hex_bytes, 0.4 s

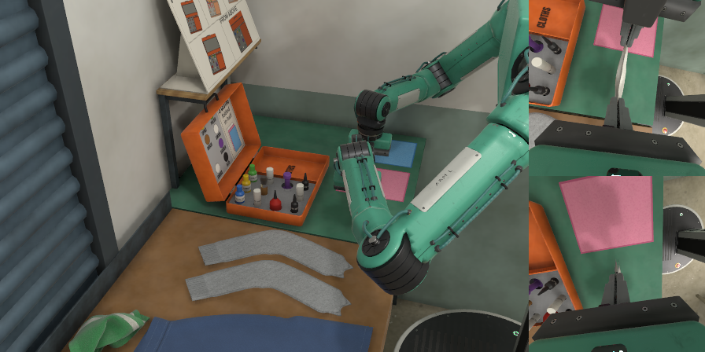R 263 891 1344, 1 100 0, 95 -1 -31, 2. L 222 888 1219, 15 88 45, 95 -1 -31, 2. Base. Camera 999, -2 55 83, 100 3 0

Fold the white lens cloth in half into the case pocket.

8307DF6F08008007E4FFF8AA7EF73080F8017E6FFF800800800
